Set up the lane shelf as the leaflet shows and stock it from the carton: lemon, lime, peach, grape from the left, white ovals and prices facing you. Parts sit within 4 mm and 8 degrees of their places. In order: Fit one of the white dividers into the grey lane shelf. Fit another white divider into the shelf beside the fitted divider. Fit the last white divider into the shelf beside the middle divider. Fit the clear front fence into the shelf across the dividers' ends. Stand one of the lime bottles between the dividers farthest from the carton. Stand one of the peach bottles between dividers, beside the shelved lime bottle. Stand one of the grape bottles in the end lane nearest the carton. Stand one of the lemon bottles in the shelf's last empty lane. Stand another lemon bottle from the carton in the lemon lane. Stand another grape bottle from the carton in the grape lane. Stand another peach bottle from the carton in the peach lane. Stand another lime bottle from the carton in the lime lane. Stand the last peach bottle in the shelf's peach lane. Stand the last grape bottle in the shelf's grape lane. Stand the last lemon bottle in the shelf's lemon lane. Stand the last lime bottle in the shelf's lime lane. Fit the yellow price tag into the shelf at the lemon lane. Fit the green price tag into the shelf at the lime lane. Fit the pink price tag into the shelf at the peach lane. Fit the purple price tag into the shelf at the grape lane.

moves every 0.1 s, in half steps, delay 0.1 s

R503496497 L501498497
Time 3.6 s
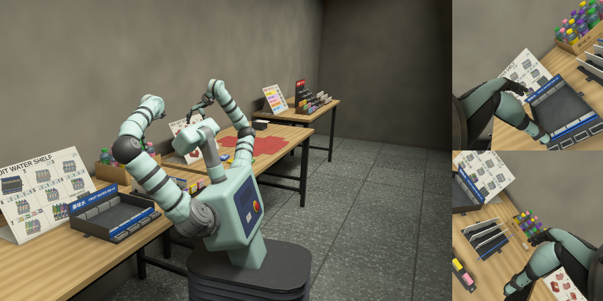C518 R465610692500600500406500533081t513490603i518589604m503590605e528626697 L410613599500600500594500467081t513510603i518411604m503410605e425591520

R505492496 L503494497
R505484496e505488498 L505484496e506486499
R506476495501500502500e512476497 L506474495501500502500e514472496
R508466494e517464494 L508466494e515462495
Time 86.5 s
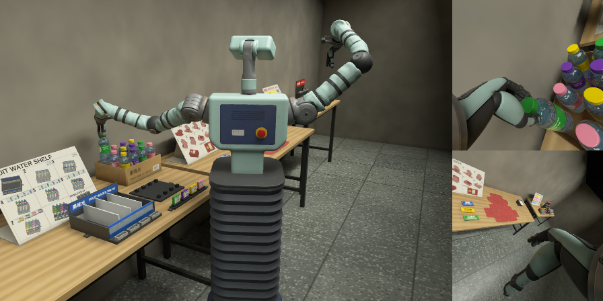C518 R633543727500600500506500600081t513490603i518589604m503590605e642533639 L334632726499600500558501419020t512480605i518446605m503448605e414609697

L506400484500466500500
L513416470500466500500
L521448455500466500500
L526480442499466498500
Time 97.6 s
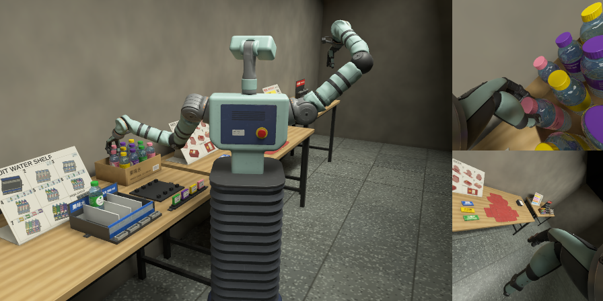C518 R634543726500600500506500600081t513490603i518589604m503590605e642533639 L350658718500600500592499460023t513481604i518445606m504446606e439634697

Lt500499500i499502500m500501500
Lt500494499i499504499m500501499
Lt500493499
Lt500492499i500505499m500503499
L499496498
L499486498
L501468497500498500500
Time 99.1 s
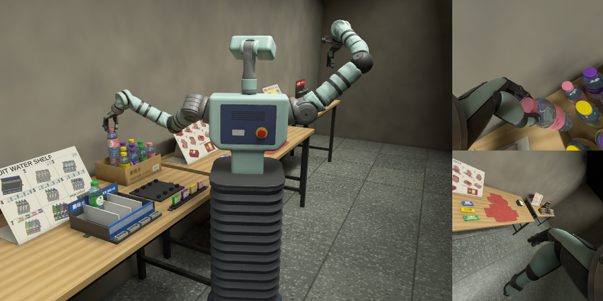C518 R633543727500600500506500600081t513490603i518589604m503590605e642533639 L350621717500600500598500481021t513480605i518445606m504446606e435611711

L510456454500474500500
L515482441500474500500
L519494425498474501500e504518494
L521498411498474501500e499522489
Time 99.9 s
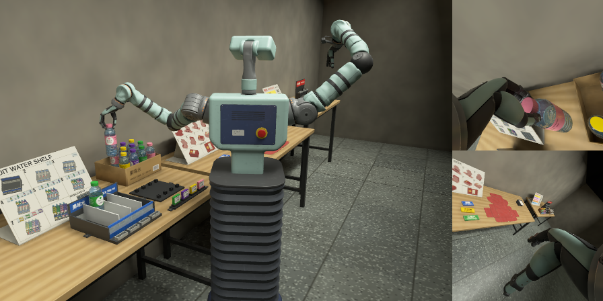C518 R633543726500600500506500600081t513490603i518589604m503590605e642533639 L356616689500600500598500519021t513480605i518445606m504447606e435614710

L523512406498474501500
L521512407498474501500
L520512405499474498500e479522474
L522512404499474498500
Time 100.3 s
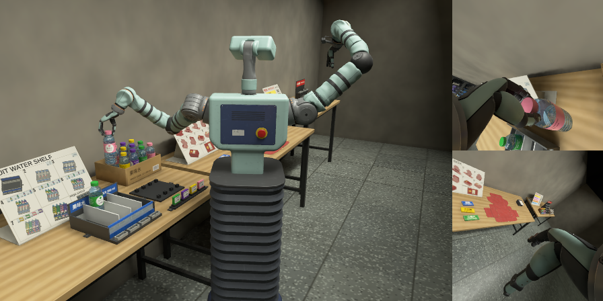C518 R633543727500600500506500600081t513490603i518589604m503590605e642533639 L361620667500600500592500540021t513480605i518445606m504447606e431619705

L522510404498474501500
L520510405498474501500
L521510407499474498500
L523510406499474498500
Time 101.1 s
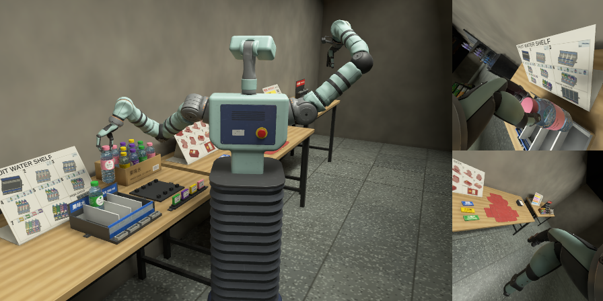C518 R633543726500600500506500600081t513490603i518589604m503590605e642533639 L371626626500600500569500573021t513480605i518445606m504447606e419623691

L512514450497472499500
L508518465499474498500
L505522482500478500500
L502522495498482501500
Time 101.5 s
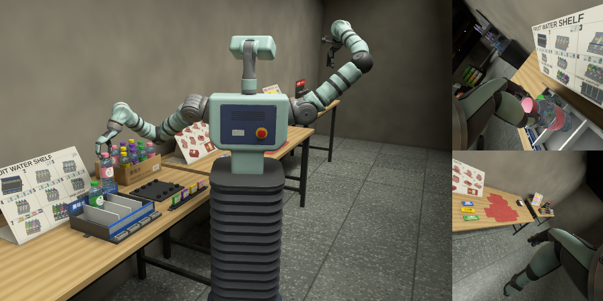C518 R633543726500600500506500600081t513490603i518589604m503590605e642533639 L373631616500600500553499585022t513480605i518445606m504446606e418626688

L502518499498488501500
L502512499500492500500e512514497
L502504499e506510495
Le502502499
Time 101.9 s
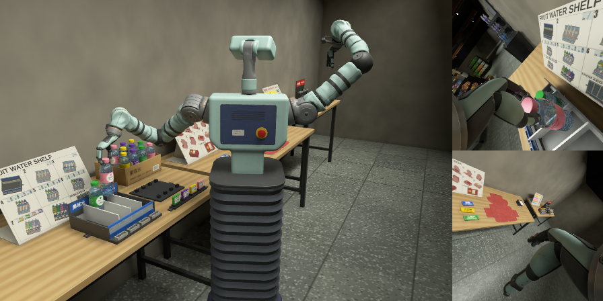C518 R633543726500600500506500600081t513490603i518589604m503590605e642533639 L373635616500600500545500589021t513480605i518445606m504447606e421628687

hold
hold
hold
hold
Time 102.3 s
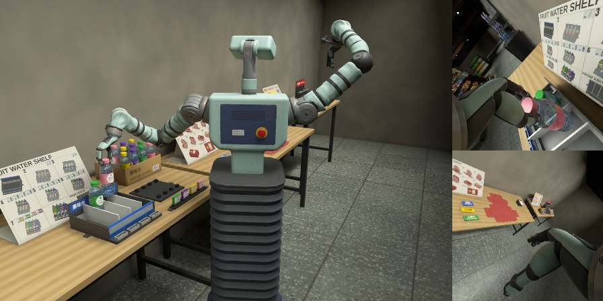C518 R633543726500600500506500600081t513490603i518589604m503590605e642533639 L373636616500600500545500589021t513480605i518445606m504447606e421628687

L501494502
hold
hold
hold
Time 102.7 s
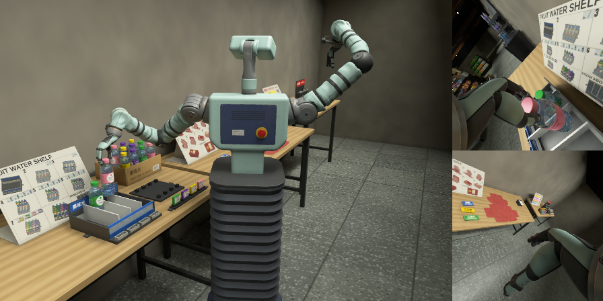C518 R633543726500600500506500600081t513490603i518589604m503590605e642533639 L373635617500600500545500589021t513480605i518445606m504447606e421628688

L500502500
L500510500
L500516500
L498524501498500501500
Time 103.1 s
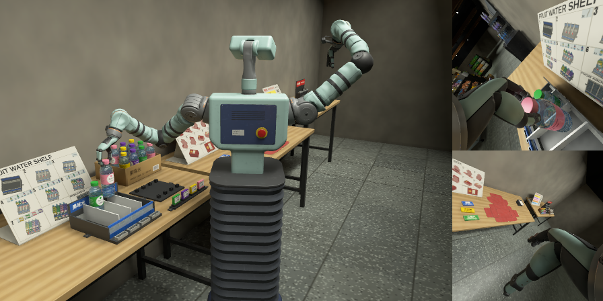C518 R633543726500600500506500600081t513490603i518589604m503590605e642533639 L373638617500600500545500589021t513480605i518445606m504447606e422630688

L500548500
L500566500
L498560501
L498544501
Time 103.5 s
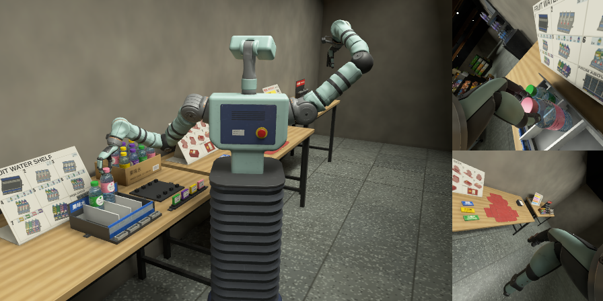C518 R633543726500600500506500600081t513490603i518589604m503590605e642533639 L372650617500600499545501589021t513480605i518445606m504447606e429636687

L500526500
L500512500
hold
hold
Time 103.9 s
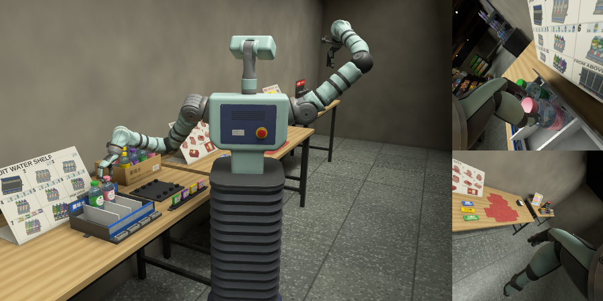C518 R633543726500600500506500600081t513490603i518589604m503590605e642533639 L372656617500600499545501589021t513480605i518445606m504447606e431638687

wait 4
Lt501495499i500504499m500501500
L500494500t500498500i500501500
Lt500501500i500499500m500499500
L502494499t500501500i500499500m500499500
L502492499t500502500i500498500m500498500
L500490500t500502500i500498500m500497500
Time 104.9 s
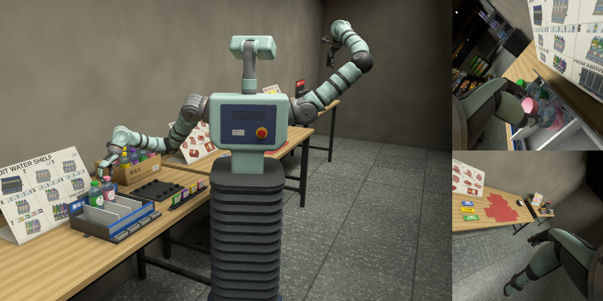C518 R633543726500600500506500600081t513490603i518589604m503590605e642533639 L372656617500600499545501589025t513482605i518443606m504445606e431637687

L500478500t500505499i500493499m500492499
L501464502t500511499i499488499m500489499e486490502
L500456520t500508499m500489499e489484514
L499454542500502500500t500503500i500495500m500494500e498478529
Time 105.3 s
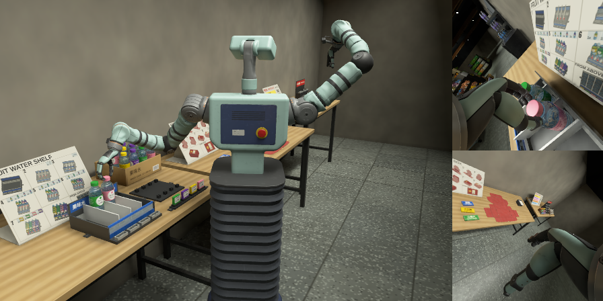C518 R634543726500600500506500600081t513490603i518589604m503590605e642533639 L372650618500600499545501589041t513489604i518434605m503436605e429636687

L498466572502504499500e519478542
L497482594502506499500
L496492603500506500500i500501500
L495498605500506500500
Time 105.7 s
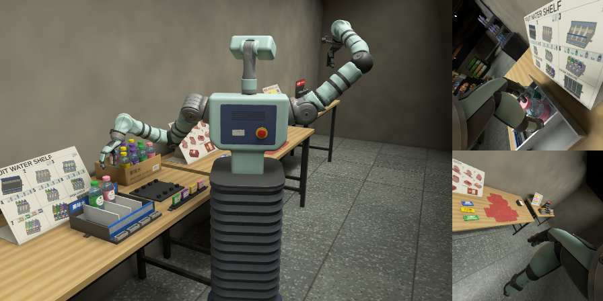C518 R634543726500600500506500600081t513490603i518589604m503590605e642533639 L371644638500600499549501587045t513490604i518432606m503432605e437630699

L496498603502506499500
L496498601502506499500e546484534
L496498601500506500500e544486528
L496498601502508499500e539480528
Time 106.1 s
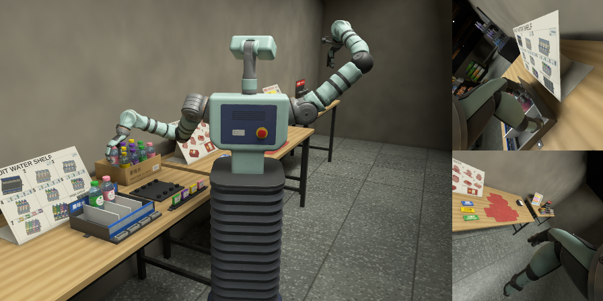C518 R634543726500600500506500600081t513490603i518589604m503590605e642533639 L370644662500600499553501585045t512489604i518432605m503432605e447627707

L496498601503508501500e532476527
L496496603503506501500e529476524
L496498603502506499500
L496498601502506499500
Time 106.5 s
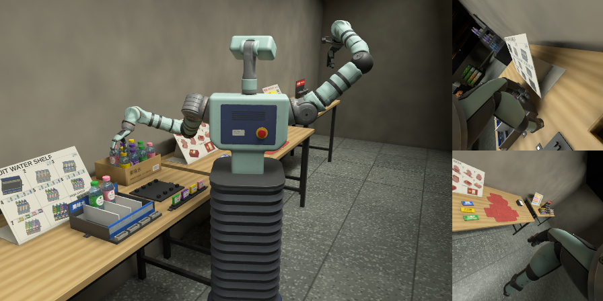C518 R634543727500600500506500600081t513490603i518589604m503590605e642533639 L369644685500600499557500582045t512489604i518432605m503432605e454621712

L495498599502506499500
L495496599500508500500
L496496601501508502500
L496498601503506501500
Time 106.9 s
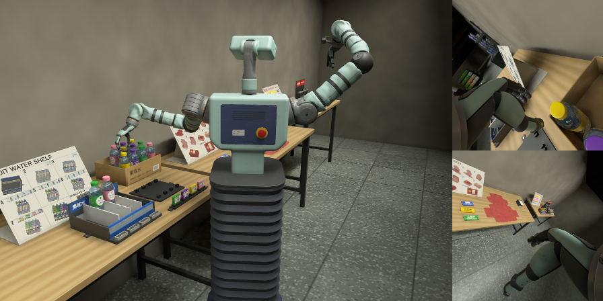C518 R634543726500600500506500600081t513490603i518589604m503590605e642533639 L368644708500600499561501579045t512489604i518432605m503432605e455615717

L496498601502506499500
L494498602502508499500
L494498602503508501500
L495502599503506501500
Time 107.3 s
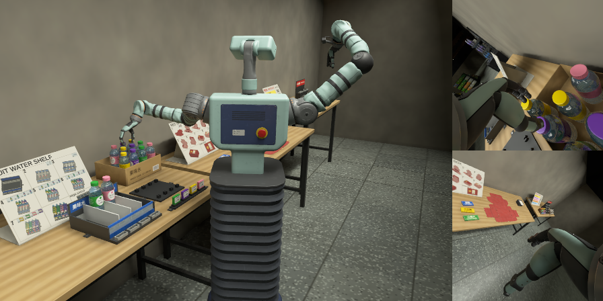C518 R634543727500600500506500600081t513490603i518589604m503590605e642533639 L367644731500600499565501576045t512489604i518432605m503432605e451607719

L495510590504506500500
L497518576504506500500
L497524547502506499500
L498526519
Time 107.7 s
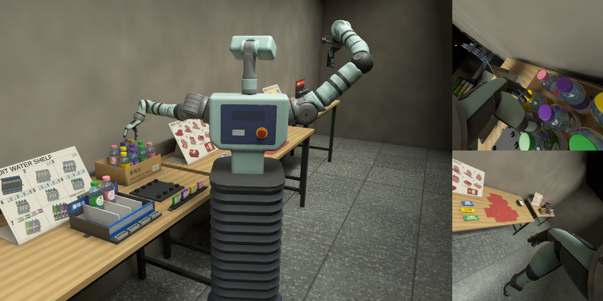C518 R634543727500600500506500600081t513490603i518589604m503590605e642533639 L367648748500600499568501573045t512489604i518432605m503432605e441601718

L499518503504502498500
hold
L501498497
hold
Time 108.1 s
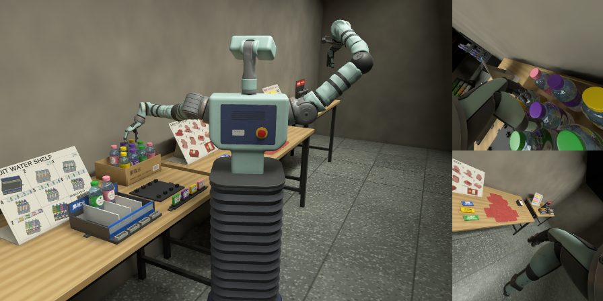C518 R634543726500600500506500600081t513490603i518589604m503590605e642533639 L367651749500600500569500573045t512489604i518432605m503432605e440602717

hold
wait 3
L498498496
hold
hold
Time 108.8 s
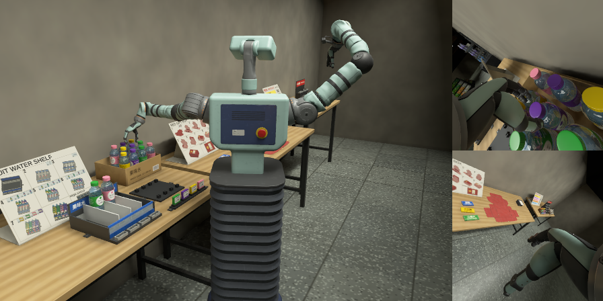C518 R634543726500600500506500600081t513490603i518589604m503590605e642533639 L366651749500600500569499573045t512489604i518432605m503432605e440602717

hold
L500520496499500503500t500495500i500505500m500505500
L501542493
L500534496t500495500i500505500m500505500
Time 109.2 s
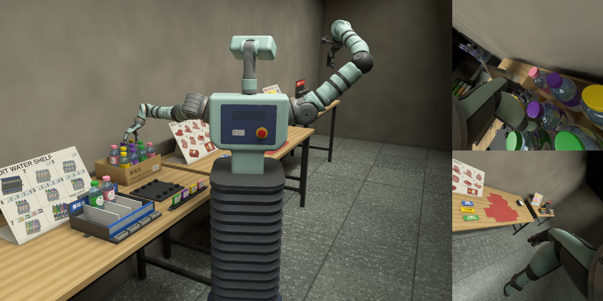C518 R634543726500600500506500600081t513490603i518589604m503590605e642533639 L366656748499600500569501573039t513486605i518436606m503435605e439604716

L498516496t500496500i500505500m500505500
L501504497500502500500t500496500i500506500m500505500
Lt500496500i500506500m500505500
L501496497t500496500i500506500m500505500
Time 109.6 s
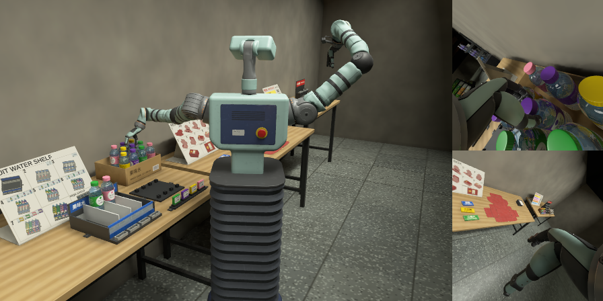C518 R634543726500600500506500600081t513490603i518589604m503590605e642533639 L366658748499600499569501572028t513482605i518442606m504441605e439606716

Lt500496500i500506500m500505500
Lt500495500i500506500m500505500
Lt500501500i500501500m500505500
Li500500499m500505500
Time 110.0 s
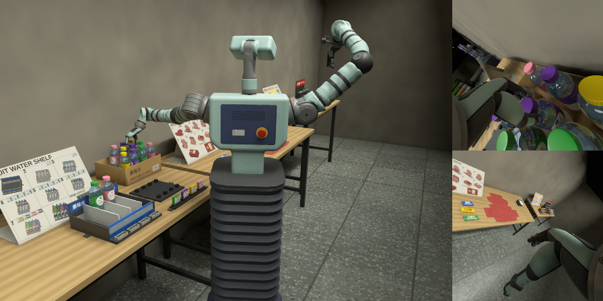C518 R634543726500600500506500600081t513490603i518589604m503590605e642533639 L366658748499600500569501572022t513481605i518445606m504447606e439606716

Lt500496499i500504499m500501500
Lt501490498i500507498
Lt500492499i500506499m500501499
hold
Lm500502499
L499490498
L501480497
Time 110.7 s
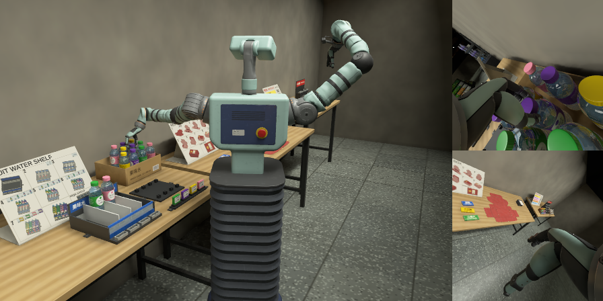C518 R634543726500600500506500600081t513490603i518589604m503590605e642533639 L366658748499600499569501572021t512481605i518446606m503447605e439605716

L501454497500502500500t501493499i499506499
L501420497500506500500m500502499
L503396497500510500500t501492498i499507498
L505390496500516500500
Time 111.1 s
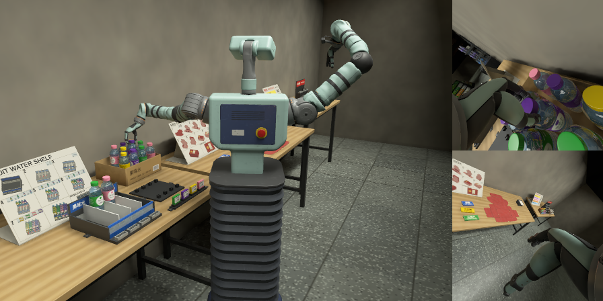C518 R633543727500600500506500600081t513490603i518589604m503590605e642533639 L366646749500600500572500570021t512481605i518446606m503448605e444601719

L505392496500522500500
L503394497498524501500
L500400491498526501500
L503408477500528500500
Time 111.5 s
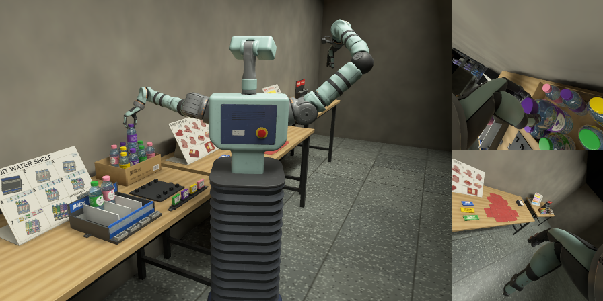C518 R634543726500600500506500600081t513490603i518589604m503590605e642533639 L367626748499600500581501559021t512481604i518447606m503448605e448595722

L506434460500528500500
L507468444500526500500
L510490430498526501500
L511496414498526501500
